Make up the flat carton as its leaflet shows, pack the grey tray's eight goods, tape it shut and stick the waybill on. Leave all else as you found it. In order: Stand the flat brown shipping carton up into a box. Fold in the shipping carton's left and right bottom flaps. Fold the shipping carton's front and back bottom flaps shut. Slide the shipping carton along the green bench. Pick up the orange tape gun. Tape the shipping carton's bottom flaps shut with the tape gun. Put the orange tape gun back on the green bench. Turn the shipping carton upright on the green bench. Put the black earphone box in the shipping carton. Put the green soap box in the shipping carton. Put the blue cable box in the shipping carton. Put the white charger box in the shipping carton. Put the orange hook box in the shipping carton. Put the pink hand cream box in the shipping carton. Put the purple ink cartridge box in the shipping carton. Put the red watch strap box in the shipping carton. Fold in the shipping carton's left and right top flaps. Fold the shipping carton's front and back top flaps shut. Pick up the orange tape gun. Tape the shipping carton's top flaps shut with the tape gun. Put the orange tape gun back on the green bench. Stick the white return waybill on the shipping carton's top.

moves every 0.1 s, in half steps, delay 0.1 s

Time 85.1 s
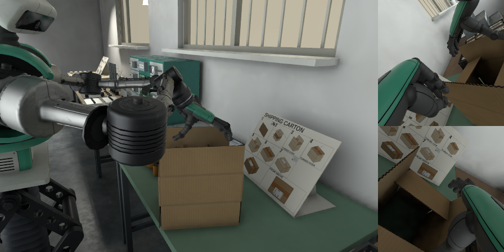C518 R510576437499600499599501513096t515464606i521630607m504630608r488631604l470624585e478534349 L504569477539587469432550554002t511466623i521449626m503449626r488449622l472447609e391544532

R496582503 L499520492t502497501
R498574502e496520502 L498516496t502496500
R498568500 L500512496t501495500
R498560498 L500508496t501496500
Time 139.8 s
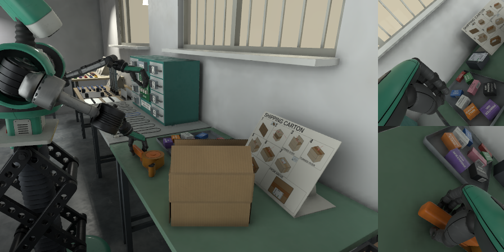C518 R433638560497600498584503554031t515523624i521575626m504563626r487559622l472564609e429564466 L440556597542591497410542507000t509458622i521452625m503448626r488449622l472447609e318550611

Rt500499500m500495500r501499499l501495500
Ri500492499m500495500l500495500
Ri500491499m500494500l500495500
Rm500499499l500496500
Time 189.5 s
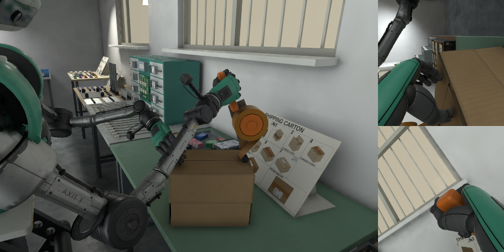C518 R529530462506496600587452493000t538568601i520537578m506534577r492527575l481529576e465580353 L492591446575565495503504600060t511489624i517416625m504414625r487414621l472411609e378573480

R469508504e478516499
R469508504501500506500e481514494
R477508503e485510495
Re490506498
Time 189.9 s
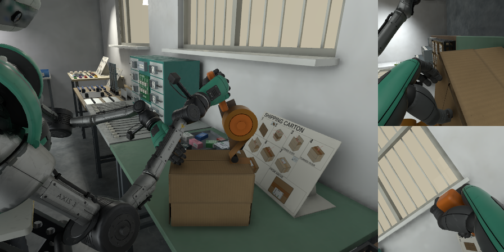C518 R521530462506496600588453493000t538568601i520537578m506534577r492527575l481529576e461583353 L492591446575565495503504600060t511489624i517416625m504414625r487414621l472411609e378573480

R503510503
R505510503 L504522501
hold
L503514505i502498500r500499500
L504498509t504505500i502496500m500498500r500498500l500499499
L506490520t504507500i502495500m500496500r500496500l500497499
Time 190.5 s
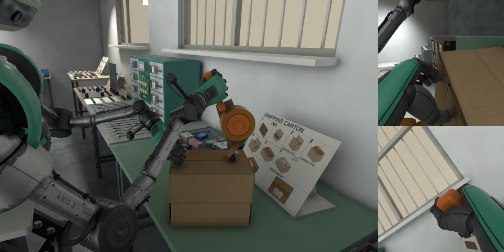C518 R520530462506496600588453493000t538568601i520537578m506534577r492527575l481529576e460584352 L492591446575566495502504600060t511489624i517415625m504414625r487413621l472411609e378573481

L510488531503500505500i502496500
L511490537501500504500t501504500i502498500
L510494539501500504500r500499500
L512496541501500504500t500501500
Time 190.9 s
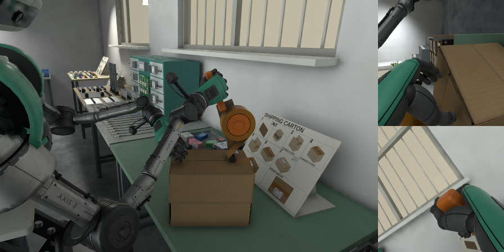C518 R521530462506496600588453493000t538568600i520537578m506534577r492527575l481529576e461584352 L493589452573568496502503600071t515496624i520410625m504410625r487410622l472408608e381571482

L512498539499500504500
L512496539499500504500
L512498539501500504500
L512496539501500504500
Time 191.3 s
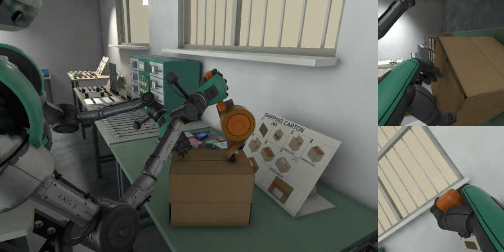C518 R521530462506496600588453493000t538568600i520537578m506534577r492527575l481529576e461584352 L495589461571570496502503600072t515497624i520410625m504410625r487409622l472408608e384569483

L510498539501500506500
L512498539
L512498539499498504500
R491512502500500502500e488508499 L520502533500498508500
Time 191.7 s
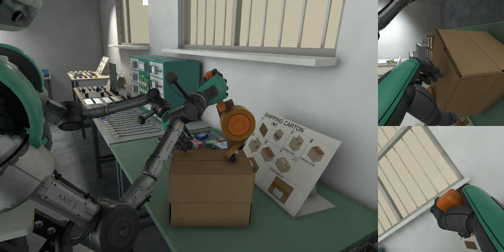C518 R521530462506496600588453493000t538568600i520537578m506534577r492527575l481529576e461584352 L498588469569573496502503600072t515497624i520410625m504410625r487409622l472408608e388566484

R471516502500500498500e476516497 L536512522501500513500
R449520501501500494500e463524492 L553522509501500515500
R433522500502500492500e453528490 L560528498501500516500
R428524501502500492500e449526491 L548526496501500515500
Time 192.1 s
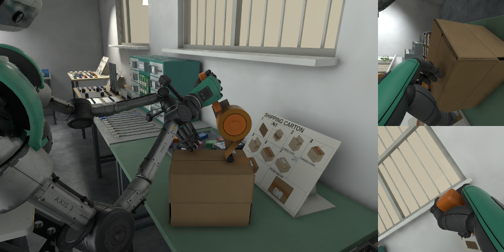C518 R514531462506497600585448493000t538568601i520537578m506534577r492527575l481529576e457586351 L505590475563578496502503600072t515497624i520409625m504410625r487409622l472408608e399563482

R434524504502500492500e451524492 L525524497i502502501
R441524506501498494500e455520492
R443522506501498496500e455520492 Li503505502
R441522506503498497500e452518494
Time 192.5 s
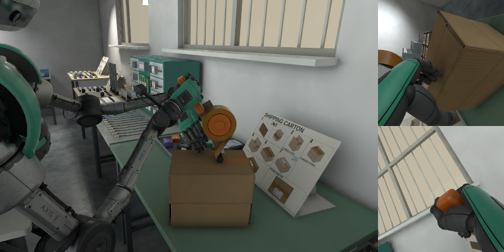C518 R499533461506496600579439493000t538568601i520537578m506534577r492527575l481529576e449591348 L510591474558581494503505600074t515497624i518406624m504410625r487409622l472408608e408560479

R442522504503498495500e448516493 Li504507502
R442522502501498494500e446514495 Li504508501
R444524504501500496500e444514494 Li504509501
R442524504500500498500e457512489 Li505509501
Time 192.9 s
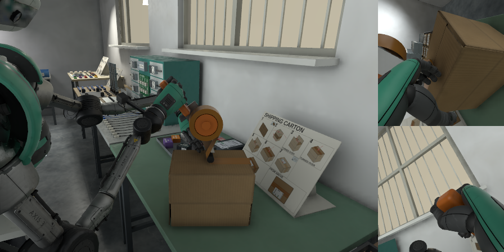C518 R486536461505495600573432493000t538568601i520537578m506534577r492527575l481529576e440594346 L510591474558581494503506600074t515497624i518406625m504410625r487409622l472408608e408560479

R442526504500498498500e491508476 Li505510501
R444528504501498496500e524502466
R444528504503498497500e540498468 L505522503507498504500i505510501
R444528504502498498500e540496474 Li506510502
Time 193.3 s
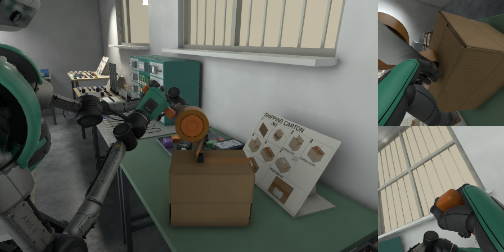C518 R472539461505495600567426493000t538568601i520537578m506534578r492527575l481529576e439595342 L510591473559581494503506600073t515497624i519408625m504410625r487409622l472408608e408560479

R444530504500498500500e539494482 Li506510502
R444530504500498500500e525494489
R444530504500500500500 Li506510501
R444528504500500500500
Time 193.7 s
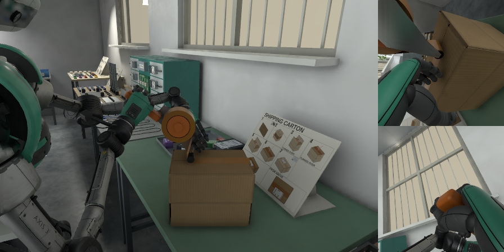C518 R459542461504494600560420493000t538568601i520537578m506534578r492528575l481529576e448594337 L510591473558581494502506600072t515497624i520409626m504410625r487409622l472408608e408560479

R441526506502498500500
R448526505502498500500
R458524505502498502500
R468520505501498504500
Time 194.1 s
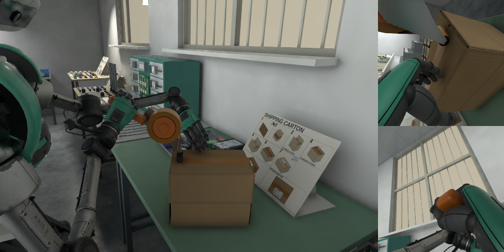C518 R446546461504494600553415492000t538568601i520537578m506534578r492528575l481529576e447594336 L510590473558581494502506600072t515497624i521410626m504410625r487409622l472408608e408560479

R476518505501498506500 Li505509500
R481516504501500506500
R483514504500500508500
R483512504500500508500
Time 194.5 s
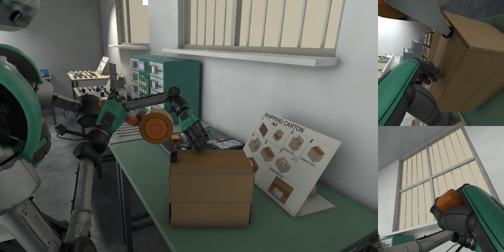C518 R440548461503493600549413493000t538568601i520537578m506534578r492528575l481529576e446594337 L510590473558581494502506600072t515497624i521411625m504410625r487409622l472408608e408560479

R483508504501498506500
R485512505501500506500 Li505507501
R489514504502500502500t498519482
R493520503 Li505506501
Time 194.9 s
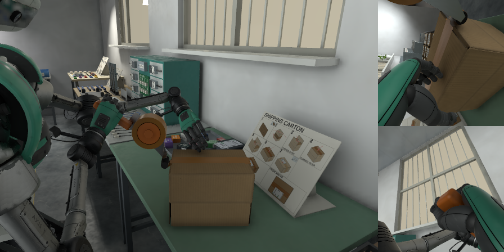C518 R435549461503493600550414492000t538569600i520537578m506534577r493526574l481529575e444595337 L510590473558581494502506600071t515497624i521411625m504410625r487409622l472408608e408560479

R498524502499500496500
R498524502t499519482
R502524502497500493500m500501493r499502496
R507522504497500493500
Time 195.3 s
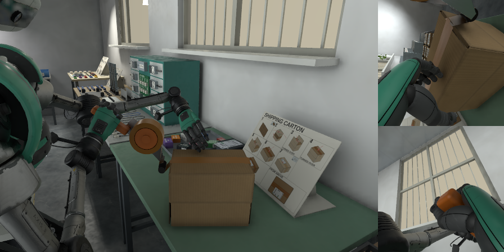C518 R433554461503492600550414491000t538569600i520537578m506534577r493526574l481529575e445595337 L510590474558581494502506600072t515497624i521411625m504410625r487409622l472408608e408560479

R518512504497500493500 Li505506501
R524502503
R528498504
R522502503
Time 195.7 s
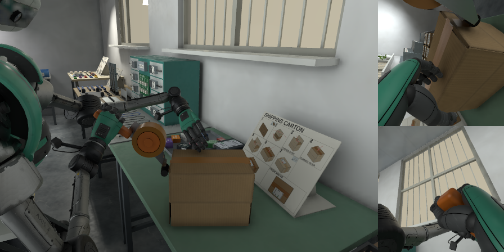C518 R435556462503492600547412492000t539570599i520537578m506534577r493526574l482528575e447594336 L510590474558581494502506600072t515497624i521410625m504410625r487409622l472408608e408560479

R514514501
R516514501498500500500 Li505506501
R522502503499500506500
R530488502498500512500e488504498
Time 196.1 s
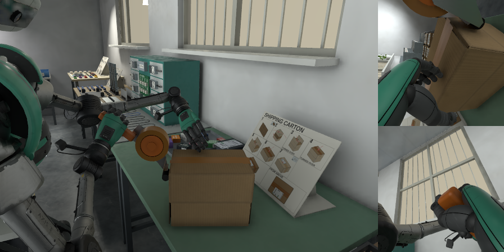C518 R439558461503492600548413492000t539572598i520537577m506535576r493526573l482528574e449593336 L510590474558581494502506600072t515497624i521410625m504410625r487409622l472408608e408560479

R538478504497500516500
R532478503497500514500 Li505506501
R518490502
hold
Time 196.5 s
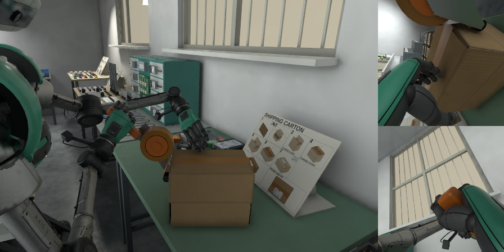C518 R445555462504493600558419492000t539572598i520537577m506535576r493526573l482528574e447594336 L510590474558581494502506600072t515497624i521410626m504410625r487409622l472408608e408560479

R504500501498500498500
Li505505500
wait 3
R507500506
R509500508
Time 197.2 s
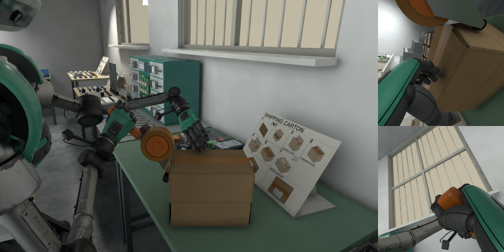C518 R445555461504493600559420492000t539572598i520537577m506535576r493526574l482528574e446594335 L510591474558581494502506600072t515497624i521410625m504410625r487409622l472408608e408560479

Li505505501
hold
R504500501
Li505506502
R512496502498500502500
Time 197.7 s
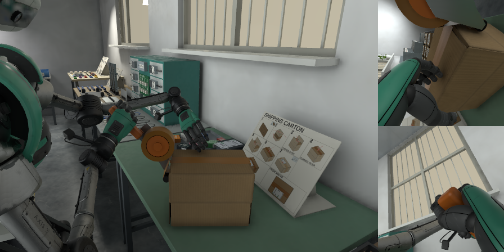C518 R446555462504493600559420492000t539572598i520537577m506535576r493526574l482528574e447594336 L510591474558581494502506600072t515497624i521409625m504410625r487409622l472408608e408560479

R526484502498500510500
R538472502499500516500
R542468503498500518500
R544468503498500520500
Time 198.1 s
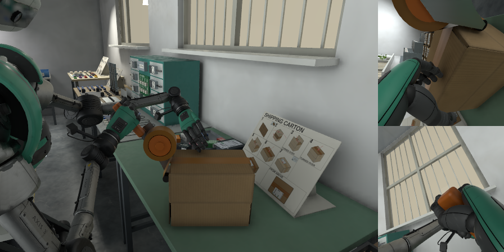C518 R450552462504493600566425492000t539572598i520537577m506535576r493526574l482528574e445595336 L510590474558581494502506600072t515497624i521409626m504410625r487409622l472408608e408560479

R545470501498500520500 Li505506500
R535476501499500516500
R518488502
R508496502498500500500
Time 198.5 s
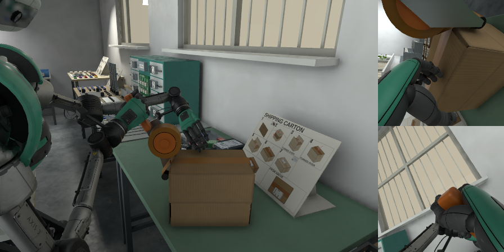C518 R459546462505494600577437492000t539572598i520537577m506535576r493526574l482528574e441595339 L510591474558581494502506600072t515497624i521409625m504410625r487409622l472408608e408560479

hold
Li504507501
R491498502 L501508504t500493500i501508500m500505500r500505500l500505501
R469494502 L499466504505496503500i500506500
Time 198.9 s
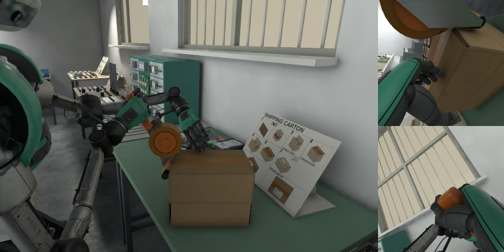C518 R459545462505494600577437492000t539572598i520537577m506535576r493526574l482528574e440595339 L510591474558581494502506600072t515497624i521409625m504410625r487409622l472408608e408560479

R453476498 L492438507502490502500t500494500i500505500m500505500r500505500l500506500
R452448488497500495500 L478440510494478501500t500495500i499505500m500505500r500505500l500505500
R470428479494498491500 L465464511487470503500t500495500i500505500m500505500r500505500l500505500e446508523
R508422473488496487500 L463478511483468503500t500495500i500505500m500505500r500505500l500505500e440510522
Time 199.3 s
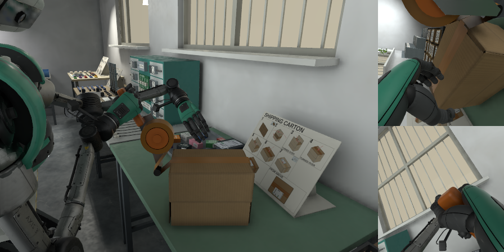C518 R452540461505495600577437492000t539572598i520537577m506535576r493526574l482528574e435596340 L509581475557582497493508599058t515490624i521417625m504416625r487416622l473416609e405559482

R549432472481492484500 L469484512483468503500t500496500i500505500m500505500r500505500l500505500
R584462471473488482500e647458470 L473488513483468504500t500496500i500505500m500505500r500505500l500505500
R601486466467488481500e670434440 L473488511483470504500t500496500i500505500m500505500r500505500l500505500
R603496459465488480500e663412416 L471486510483470503500t500496500i500505500m500505500r500505500l500505500
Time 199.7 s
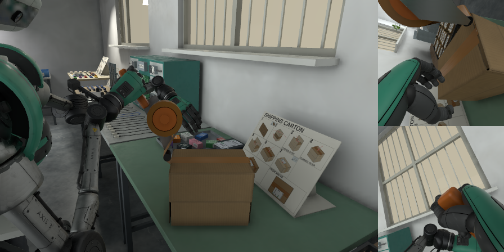C518 R460527456499507600572430505000t539572598i520537577m506535576r493526574l482528574e452592339 L501577478555584501469519593046t515484624i521424625m504423625r487422622l473422609e392561486

R594502451465490480500e638394399 L469486512483470503500t500497500i500505500m500505500r500505500l500505500
R587510445465492480500e610384388 L467486511483470503500t500496500i500505500m500505500r500505500l500505500
R582516440465492480500e580376384 L467484511483470503500i500505500m500505500r500505500l500505500
R577526435465492480500e554372383 L469486512483470504500t500496500i500505500m500505500r500505500l500505500
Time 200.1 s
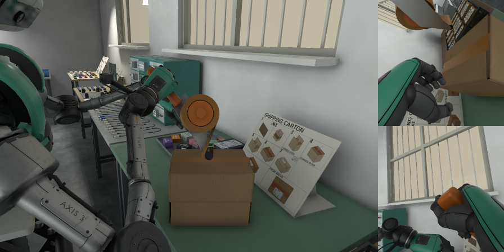C518 R480529446493530595561426528000t539572598i520537577m506535576r493526574l482528574e480572319 L495574481553585503449529581035t515480624i521430625m504429625r487429622l473429609e381562488

R571530427465492480500e530370388 L471486512483470504500t500496500i500505500m500505500r500505500l500505500
R566536422463494480500e508374393 L471488512483470503500t500496500i500505500m500505500r500505500l500505500
R560538419463496480500e491376406 L469486512483470503500t500496500i500505500m500505500r500505500l500505500
R552540417463496482500e479380418 L466486513485468503500t500496500i500505500m500505500r500505500l500505500
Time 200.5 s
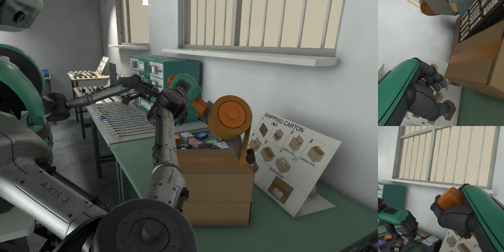C518 R495537431493553585549428549000t539571598i520537577m506535577r493526574l482528574e487547295 L489572483550586503431537562024t515475624i521436625m504436625r487435622l473435609e369560490

R549542416464498484500 L468486514485470503500t500496500i500505500m500505500r500505500l500505500
R541538421468498485500 L471486510485472503500t500496500i500505500m500505500r500505500l500505500
R536536426469498483500 L473488511485474503500t499496500i500506500m500505500r500505500l500505500
R532536425467498483500 L473488513485472505500t499495500i500506500m500505500r500505500l500505500
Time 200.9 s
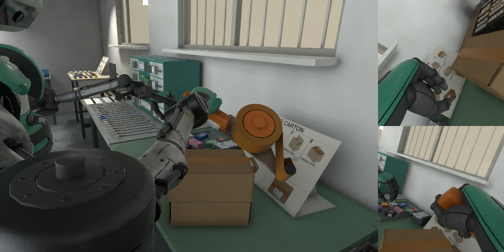C518 R505547413497572570541437566000t540572597i520537577m506535576r493527574l482528575e481526280 L482568486548588504419542541013t516470624i521442626m504442625r487441622l472442609e359554491

R530538418464498484500 L471488512483470504500t500495500i500506500m500506500r500505500
R530536414463498484500 L469486512483470503500t500495500r500504500l500502500
R531532413460498485500 L468486514483470503500t500495500r500503500
R532526417460500485500 L468486514483470504500t500495500
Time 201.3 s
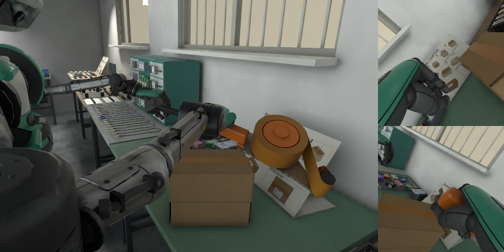C518 R513556395504586551535451580000t540572598i520537577m506535577r493527574l482529575e473524272 L476566489545589503412544517001t515465624i521449626m504449626r487448622l472447609e350545492

R532518425462502486500 L471486510485472505500t500495500e470454498
R520508453473500490500 L482492506491482502500t500495500e482480496
Lt501490496i499506497m500503498
Lt502483493i499510496m501504498
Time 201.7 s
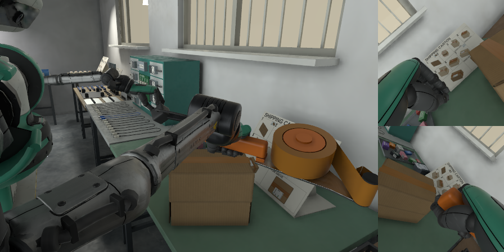C518 R519561379510595530533468589000t540572598i520537577m506535577r493527574l482529575e468524268 L470563490542591502410543496000t515460625i521449626m504450626r487449622l472447609e344536492

Lt502487494i499508496
Lt501493498i500505498m500501500
Lt501499500i500503499m499500500
R498496498 Li500503499
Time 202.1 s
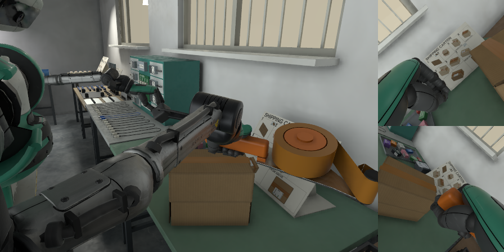C518 R519561379510595529532469589000t540572598i520537577m506535577r493527574l482529575e468524268 L470563491542591502410542496000t515458624i521449626m504451625r487449622l472447609e343536492

R497494497 L496500499m500500499
R497494497497500495500
hold
Lt500498499
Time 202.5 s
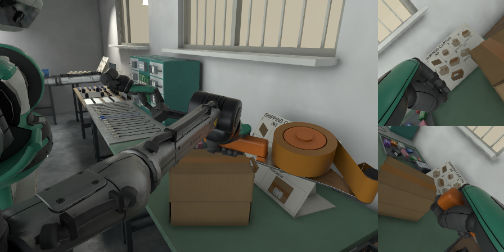C518 R519561379510595529532469590000t540571598i520536577m506535577r493527574l482529575e468524268 L470563491542591502410542496000t515458624i521449626m504450624r487449622l472447609e343537491

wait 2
Li500502499e502510498
Le501526496
R500496502 L500498500m500501500e508540493
R508482520506504501500 L509502494504510499500t500503501i500497501m500495502r500494501l499495501e513530499
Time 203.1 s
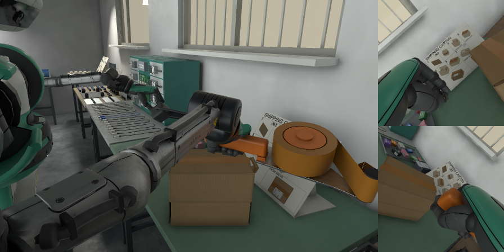C518 R519561379510595529532469590000t540571598i520536577m506535577r493527574l482529575e468524268 L470563491542591502410543496000t514459624i522449625m504450624r487449622l472447609e343539491

R521460547519510508500 L523504489513522499500t500520502i502480503m499479503r499479502l497481503e523510507
R527452563524512511500 L529508488517530497500t500534501i501468501m500469501r500469501l498470501e531512509
R529450567526512514500 L531508490517532496500t501532499i499471499m501471499r501470499l501471498
R524450569526512514500 L531508488517534496500i498480498r501482498l503482497
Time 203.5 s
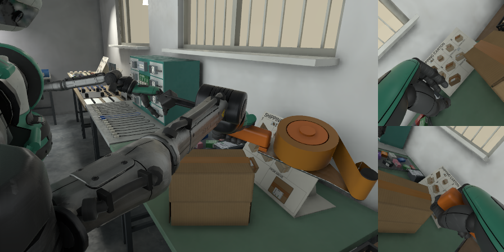C518 R522554388505592540540461583000t540571598i520536577m506535577r493527574l482529575e473522272 L474564489544590503410543511031t514477626i523430628m503431627r487429624l469428612e348544492

R520448568526512512500 L532506486517534496500i498490498m500489499r500490498l502491497
R517448565526512512500 L530506486517532496500t500503500r500496499l501496498
R515450563526512512500e531486537 L530506486517532496500
R515454565526512512500e528484541 L530506486517534496500
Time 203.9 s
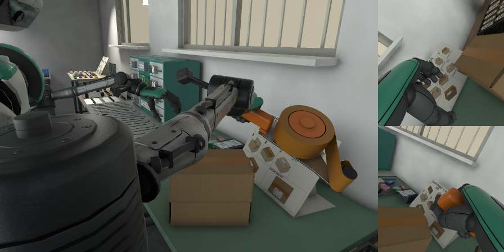C518 R526544403498582558552452570000t540571598i520536577m506535577r493527574l482529575e481521281 L481566486547588504418542538070t515496624i521410625m504411625r487410622l473411609e358552492

R517454565526512512500e532484544 L530506486517534496500
R517456563526510512500 L529506488517532496500
R513456562526510512500 L529506488517532496500
R513458564526510512500 L530506486517532496500
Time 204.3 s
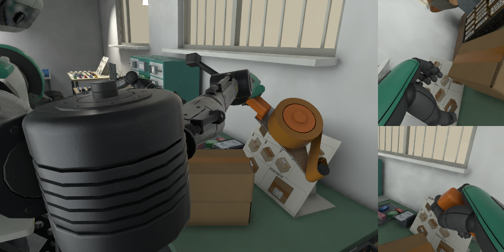C518 R530534418494567574564446555000t540571598i520536577m506535577r493527574l482529575e487518290 L488568483550587503431537562072t515497624i521410625m504410625r488409621l473411609e370558491

R515460565526510512500 L530508486519532496500
R519462563526512512500 L531506488519532496500
R522462562526512512500 L531506488517532496500
R524466560528512512500 L529506488517532497500
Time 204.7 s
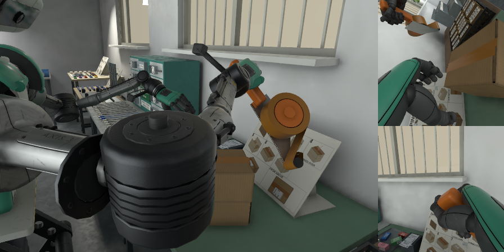C518 R533525433493550587574444538000t540571598i520536577m506535577r493527574l482529575e494528302 L495569481553585502450529582072t515497624i521410625m504410625r488409621l473411609e382560489

R526468559528510512500 L529506488517532497500
R531470558528510512500 L530506486517532496500
R535470558528510512500 L530508486517532496500
R541474558528512514500 L529506488519532496500
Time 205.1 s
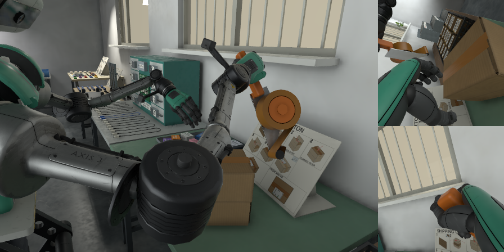C518 R539518446495529596582447520000t540571599i520536577m506535577r493527574l481529575e496543319 L502571478555583500473519594072t515497624i521410625m504410625r488409621l473411609e394559487

R545474557528510514500 L531506488519530496500
R553476556530510513500 L527526489515526497500
R560478556530510513500 L520552492511522498500
R545490540520508510500 L511546496506512499500
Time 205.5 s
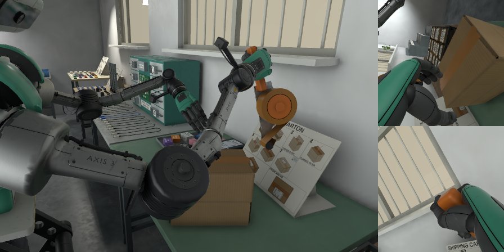C518 R550512458499506600589455503000t540571599i520536577m506535577r493527574l481529575e492552341 L509574475557582498495506600072t515497624i521410625m504410625r488409621l473411609e405556483

R517492518 L503520497504504499500
hold
hold
hold
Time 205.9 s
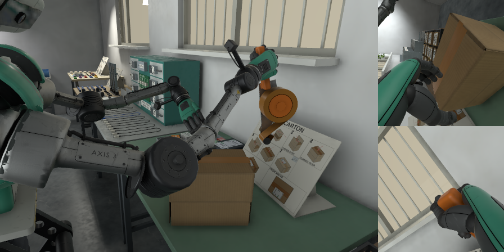C518 R557511464502497600591460497000t540571599i520536577m506535577r493527574l481529575e488552352 L510581475558582497501503600072t515497624i521410625m504410625r488409621l473411609e408557482

hold
L500500502
L500498502
hold
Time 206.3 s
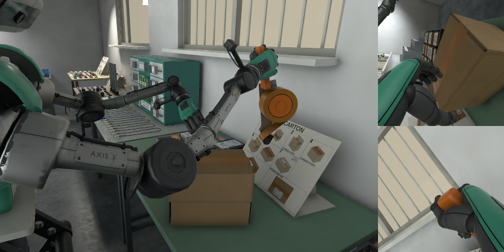C518 R557511464503497600591460496000t540571599i520536577m506535577r493527574l481529575e488553353 L510581475558582497501503600072t515497624i521410625m504410625r488409621l473411609e407557482

hold
hold
R498498500
R502504500498500500500 L500502500
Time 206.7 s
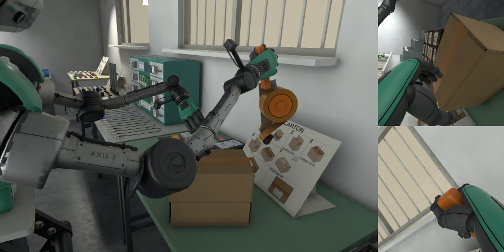C518 R556511464503497600591460496000t540571599i520536577m506535577r493527574l481529575e488553353 L510580475558582497501503600072t515497624i521410625m504410625r488409621l473411609e408557482

R510520500499500504500 L498510500
R519534498499500506500 L498516500
R523540499498500508500 L498518500
R523540499498502508500 L500518500
